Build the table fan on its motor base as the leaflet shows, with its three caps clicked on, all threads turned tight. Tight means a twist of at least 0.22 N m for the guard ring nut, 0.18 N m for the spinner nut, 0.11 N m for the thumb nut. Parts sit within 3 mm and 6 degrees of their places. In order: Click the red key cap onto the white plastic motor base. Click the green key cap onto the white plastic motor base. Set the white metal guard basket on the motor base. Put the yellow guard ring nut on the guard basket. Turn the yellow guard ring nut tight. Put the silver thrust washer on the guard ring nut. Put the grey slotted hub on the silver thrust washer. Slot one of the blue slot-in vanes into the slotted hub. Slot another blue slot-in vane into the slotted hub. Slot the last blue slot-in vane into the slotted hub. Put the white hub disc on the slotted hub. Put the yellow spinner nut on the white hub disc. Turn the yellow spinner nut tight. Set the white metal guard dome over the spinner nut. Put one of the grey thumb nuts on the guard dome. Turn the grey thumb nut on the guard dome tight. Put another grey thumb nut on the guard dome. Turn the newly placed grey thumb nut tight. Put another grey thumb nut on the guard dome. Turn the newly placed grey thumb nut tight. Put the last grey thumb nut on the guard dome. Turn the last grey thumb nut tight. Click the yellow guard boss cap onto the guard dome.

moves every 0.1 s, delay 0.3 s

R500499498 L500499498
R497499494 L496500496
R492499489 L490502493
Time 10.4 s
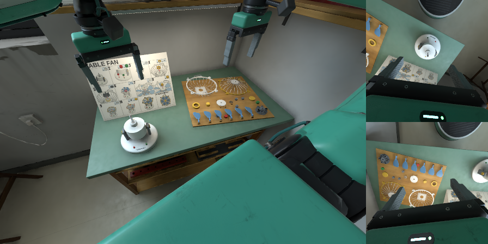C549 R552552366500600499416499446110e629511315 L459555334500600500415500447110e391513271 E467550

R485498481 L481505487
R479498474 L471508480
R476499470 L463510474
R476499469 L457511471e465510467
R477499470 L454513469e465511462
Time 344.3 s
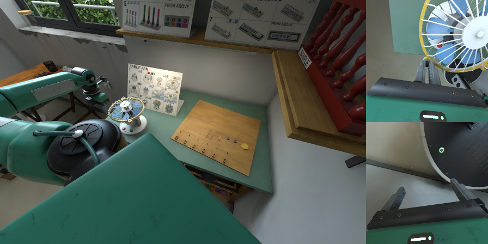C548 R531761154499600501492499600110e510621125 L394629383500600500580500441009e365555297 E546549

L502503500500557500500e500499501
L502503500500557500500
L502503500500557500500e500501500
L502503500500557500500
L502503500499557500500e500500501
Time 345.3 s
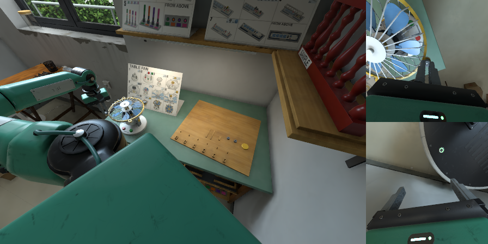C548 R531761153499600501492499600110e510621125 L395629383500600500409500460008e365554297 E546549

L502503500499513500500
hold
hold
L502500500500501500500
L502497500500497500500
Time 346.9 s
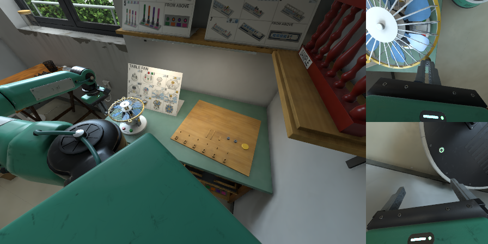C548 R532761153499600501492499600110e510621125 L395629383500600499471499404009e365554297 E546549

L502499500500445500500e500501500
L501499499500445500500e500503500
L501500500500444501500
L501499500500444501500e500501501
L502499500500444500500
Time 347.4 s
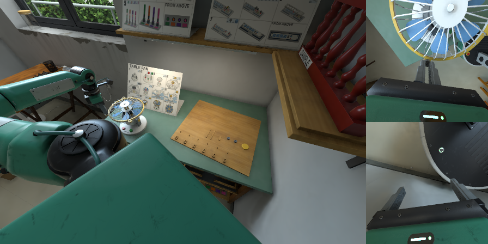C548 R532761153499600501492499600110e510621125 L395629383501600500569499427009e365555297 E546549

L502499500500444500500e499503500
L501499499500445500500
L501499499500444500500e499502499
L501499500500444501500e500504499
L501499500500444501500
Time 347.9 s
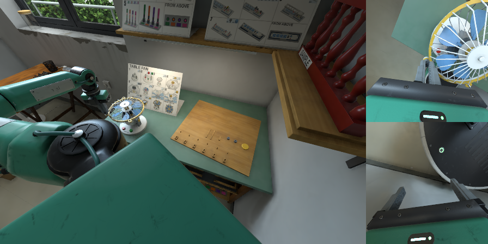C548 R532761153499600501492499600110e510621125 L395629383501600500597499523009e365556296 E546549

L501499500500444500500e501502502
L501499500500444500500e500504500
L501500500500445500500
L501500500500445500500e500501500
L502499500500444500500e500503500
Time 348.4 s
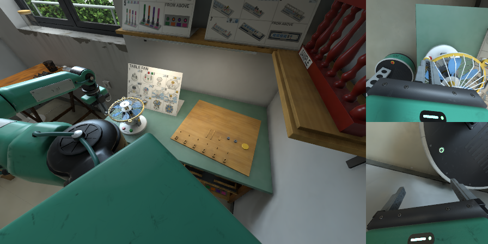C548 R532761153499600501492499600110e510621125 L395629383500600500529500596009e365557296 E546549

L502499500499444500500e500505500
L501499500499448500500
L501502500500468500500
L501505499500493500500
L501504499500522500500e500502500
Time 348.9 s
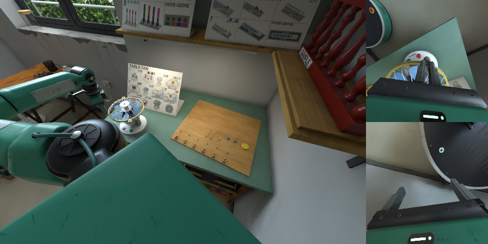C548 R532761153499600501492499600110e510621125 L395629383500600500432500573009e365558296 E546549

L501503499500545500500e500501500
L501503500500556500500e500500500
L501503500500559500500
L501503500500559501500e500498500
L501503500500558501500
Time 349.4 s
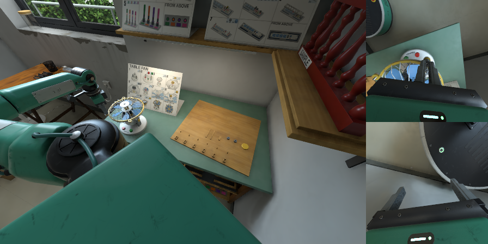C548 R531761153499600501492499600110e510621125 L395629383500600500452500588009e365558296 E546549

L501503500500558500500e500499500
L501503500500559500500e500500500
L501503500500559500500
L501503501500559500500e501499499
L501503501500558500500
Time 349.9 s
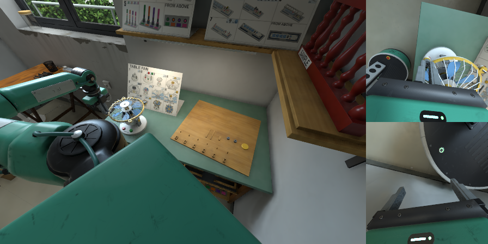C548 R531761154499600501492499600110e510621125 L395629383500600500554500584009e365557297 E546549

L501503501500558500500e499500500
L501503501500559499500
L502503501500558499500e500501501
L502503501500558500500
L503503501500554500500e500500501
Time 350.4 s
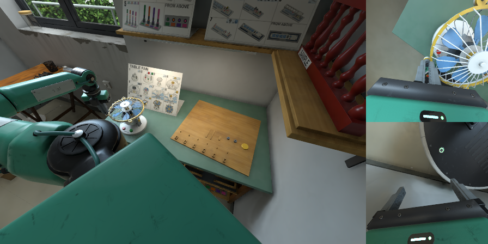C548 R531761154499600501492499600110e510621125 L395630383500600500600500492009e365555297 E546549

L503499501500534499500
L503496501500513499514
L502495500
hold
hold
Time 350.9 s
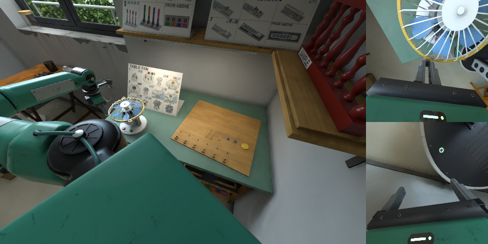C548 R532761153499600501492499600110e510621125 L395629383501600500560499420009e365555297 E546549

hold
hold
hold
hold
L499501498500496500500
L497502497500493500500
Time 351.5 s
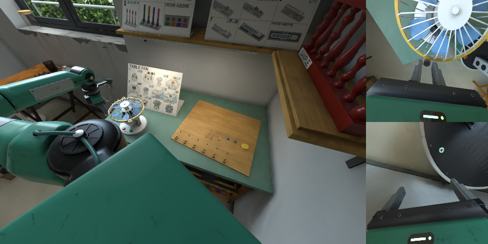C548 R532761153499600501492499600110e510621125 L395629383501600500560499420023e365555297 E546549

L498504497500495500500
L500505499
hold
hold
L501499500500500501477
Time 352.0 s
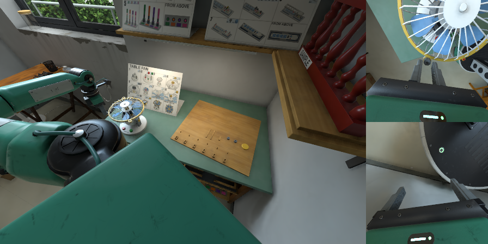C548 R532761153499600501492499600110e510621125 L394630382501600500565499424023e365555296 E546549

hold
L502499500500500500500
hold
hold
hold
L501500500500506500500
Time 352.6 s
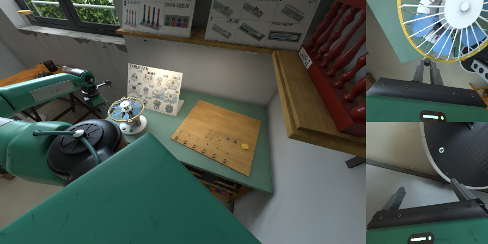C548 R532761153499600501492499600110e510621125 L394631382500600500565499424015e365555296 E546549

L501500500500512500500e500504501
L501500500500514500500
L501500500500515500500
L501500500500515500500
L501500500500515500500
L502500500500515500500
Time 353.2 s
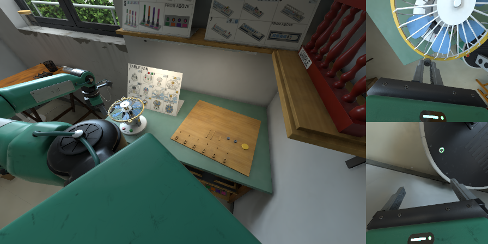C548 R532761153499600501492499600110e510621125 L394631382500600500552500415015e365555296 E546549

L502500500500514500500e500502500
L502500500500509500500
L502500500500504500500
hold
hold
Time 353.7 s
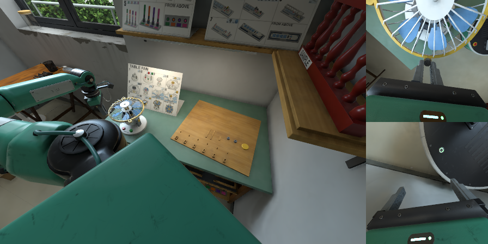C548 R532761153499600501492499600110e510621125 L393630383500600500529500404015e365555296 E546549

hold
L502499499500501500510
L502499499500501500508
L501499500
hold
L501498500
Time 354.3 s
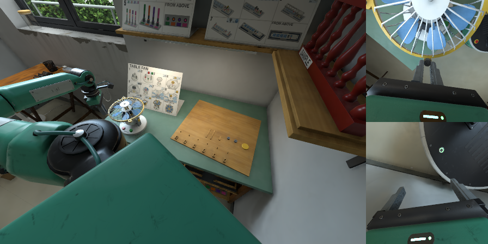C548 R532761153499600501492499600110e510621124 L394630382500600500527500404025e365554296 E546549

L501491500500499500500
L503483500
L513475499500498500500e500498500
L525471497500496500500e501497503
L542478496500494501500e502498510
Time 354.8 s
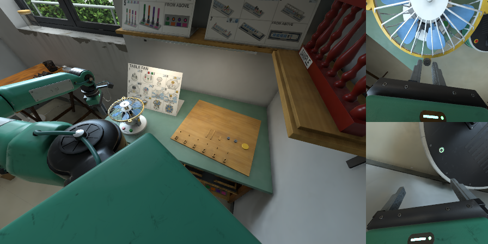C548 R532761153499600501492499600110e510621124 L394628383501600500528500404023e365553296 E546549

L555488495499492501500
L562495495500491500500
L563500495500491500500e508501531
L562504494500492500500e509504533
L561508495500492499500e513504538
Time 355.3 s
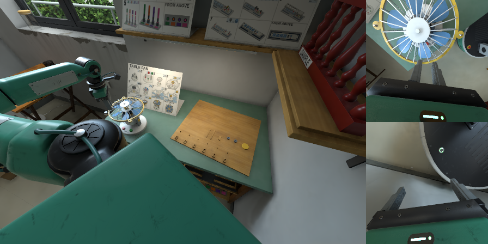C548 R532761153499600501492499600110e510621125 L413618381500600500538500407023e367552303 E546549

L561512494500492499500e516503541
L561514495500491500500e519504545
L561515494500491500500
L561515495500491500500
L560516494500491500500
